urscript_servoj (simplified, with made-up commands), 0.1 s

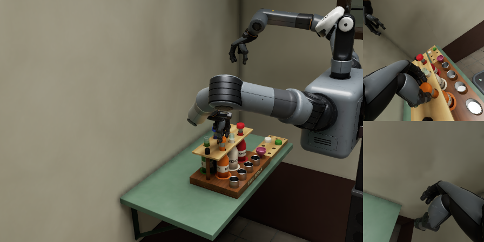R joints 110 88 -99 84 -87 64 -148, 629 -345 404, 0 0 -100, 97 -23 0, 50, tips 16 13 124, 27 80 125, 6 80 124, -13 40 66. L joints 109 79 -126 115 -32 31 108, 461 101 217, 1 -2 -100, -15 99 -2, 29, tips 18 -25 124, 26 -70 124, 6 -71 125, -13 -40 63. Torso joints 707. Base. Camera -300 1356 960, 56 -72 -41, -81 -59 -5
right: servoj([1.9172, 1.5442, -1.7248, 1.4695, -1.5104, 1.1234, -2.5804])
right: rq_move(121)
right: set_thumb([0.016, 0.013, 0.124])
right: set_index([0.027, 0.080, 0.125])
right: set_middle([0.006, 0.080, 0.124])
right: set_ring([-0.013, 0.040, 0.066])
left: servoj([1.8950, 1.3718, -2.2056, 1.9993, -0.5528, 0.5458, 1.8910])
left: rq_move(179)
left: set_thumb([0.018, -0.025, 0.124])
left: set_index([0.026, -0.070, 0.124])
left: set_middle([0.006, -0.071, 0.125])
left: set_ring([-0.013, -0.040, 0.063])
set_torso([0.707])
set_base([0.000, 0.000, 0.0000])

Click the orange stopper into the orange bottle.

right: rq_move(122)
right: set_middle([0.006, 0.079, 0.124])
right: set_ring([-0.013, 0.040, 0.067])
left: servoj([1.8872, 1.3793, -2.2079, 2.0031, -0.5562, 0.5431, 1.8825])
left: rq_move(187)
left: set_thumb([0.018, -0.026, 0.124])
left: set_index([0.025, -0.068, 0.124])
left: set_middle([0.006, -0.070, 0.125])
set_base([0.000, 0.000, -0.0002])
